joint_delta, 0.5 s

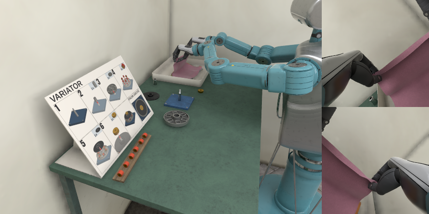R joints 81 13 -37 55 31 -36 10, 846 -150 126, 57 15 -81, 78 21 59, 0, tips 16 33 124, 18 46 124, 5 45 125. L joints 94 1 -74 58 2 -71 76, 797 45 125, 56 14 -81, -79 -20 -58, 0, tips 14 -36 124, 18 -48 125, 4 -44 124. Torso joints 159. Base. Camera -22 1084 565, 58 -64 -50, -74 -67 0

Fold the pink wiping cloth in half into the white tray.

R538449490343540642436500t501513496i501490496m500496498 L501467471388439589553501t503487496i502511495m500503498
